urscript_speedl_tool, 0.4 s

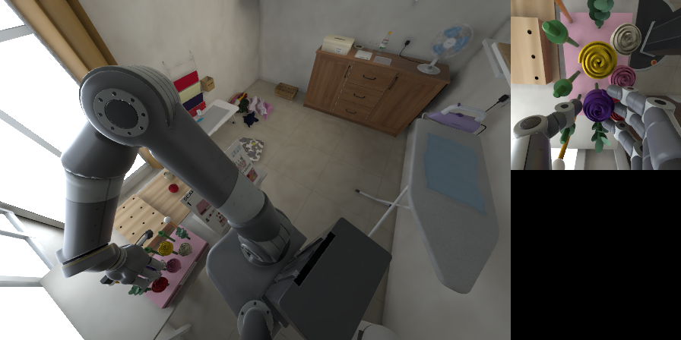R -392 718 66, 1 100 -1, 85 -1 -53, 50, tips 0 -34 176, 30 26 177, 0 39 178, -30 22 177. Base. Camera 1695, 0 82 57, 100 0 0

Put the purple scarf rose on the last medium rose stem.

speedl(in_tool([0.002, -0.001, 0.000, 0.00, 0.00, 0.00]), a=5)
rq_move(164)
set_thumb([0.000, -0.028, 0.002])
set_index([0.000, 0.014, 0.002])
set_middle([0.000, 0.038, 0.008])
set_ring([0.000, 0.009, 0.001])
set_base([0.000, 0.000, 0.000])
